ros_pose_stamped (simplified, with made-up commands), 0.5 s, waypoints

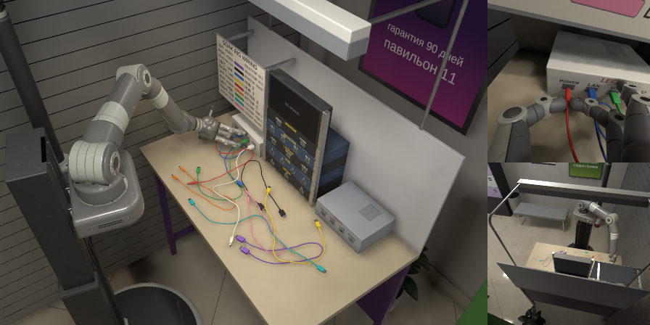R 636 520 44, 86 11 -50, 20 -97 14, 3, tips 0 -16 159, 30 94 176, 0 10 161, -30 94 177. Camera 146 -994 1338, 25 68 -69, 94 -35 0
pose: {position: {x: 0.6363, y: 0.5204, z: 0.0445}, orientation: {x: 0.857, y: 0.123, z: 0.500, w: 0.007}}
gripper: {position: 0.0027}
thumb: {thumb_x: 0.0000, thumb_y: -0.0160, thumb_z: 0.1587}
index: {index_x: 0.0303, index_y: 0.0944, index_z: 0.1761}
middle: {middle_x: 0.0000, middle_y: 0.0101, middle_z: 0.1609}
ring: {ring_x: -0.0303, ring_y: 0.0942, ring_z: 0.1765}

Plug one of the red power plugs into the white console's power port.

pose: {position: {x: 0.6412, y: 0.5210, z: 0.0457}, orientation: {x: 0.825, y: 0.120, z: 0.553, w: 0.002}}
gripper: {position: 0.0000}
thumb: {thumb_x: 0.0000, thumb_y: -0.0065, thumb_z: 0.1531}
index: {index_x: 0.0303, index_y: 0.0941, index_z: 0.1763}
middle: {middle_x: 0.0000, middle_y: -0.0058, middle_z: 0.1517}
ring: {ring_x: -0.0303, ring_y: 0.0940, ring_z: 0.1759}
